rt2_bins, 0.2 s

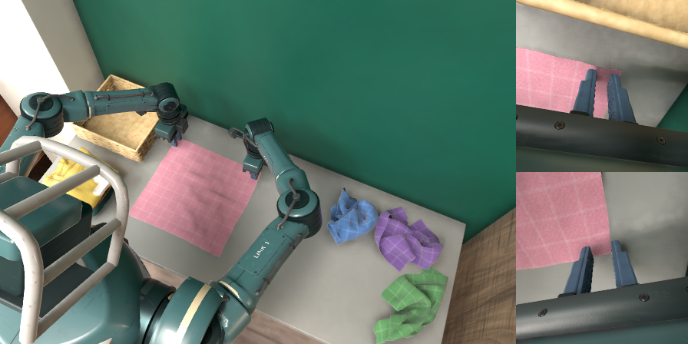R 567 -134 803, -1 -1 -100, 100 2 -1, 24. L 567 136 804, 1 0 -100, 100 0 1, 16. Base. Camera -15 -329 1911, 46 15 -88, 39 -92 5

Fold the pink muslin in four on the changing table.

0 126 127 128 128 128 128 173 127 128 128 128 128 128 172 128 128 128
